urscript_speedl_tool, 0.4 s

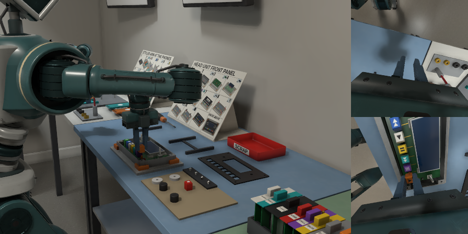R -116 440 1191, 1 100 0, 89 0 46, 17. L -384 377 1599, 0 100 0, -47 0 88, 23. Base. Camera 507, 0 27 96, 100 0 0

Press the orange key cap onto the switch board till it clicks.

speedl(in_tool([0.001, -0.001, 0.014, 0.00, 0.00, 0.00]), a=5) # right
rq_move(255) # right
speedl(in_tool([0.000, 0.000, 0.000, 0.00, 0.00, 0.00]), a=5) # left
rq_move(201) # left
set_base([0.000, 0.000, 0.000])
